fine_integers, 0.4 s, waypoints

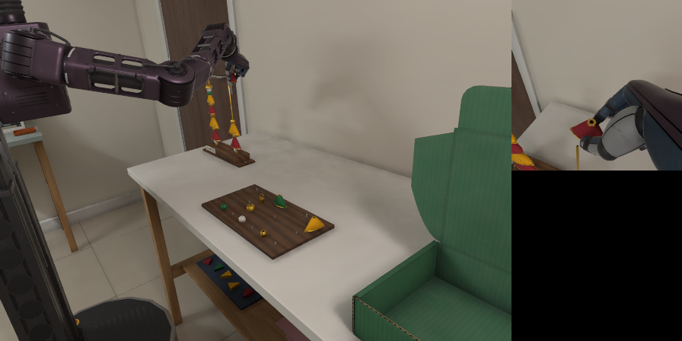R 629 10 304, -5 57 -82, 100 9 0, 7, tips 13 26 105, 13 52 106, 6 38 53, -8 35 47, -18 35 43. Base. Camera 110 -1112 458, 42 83 -38, 87 -48 -9
62944,1008,30372,-17788,-19451,-5572,659,1303,2568,10453,1277,5213,10556,556,3760,5295,-839,3477,4723,-1818,3477,4255,0,0,0

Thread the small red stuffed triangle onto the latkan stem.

61587,2065,29730,-17535,-20021,-5795,0,1423,3998,10029,1460,3860,10130,554,3762,5289,-870,3410,4803,-1759,3384,4323,-37,2,-2
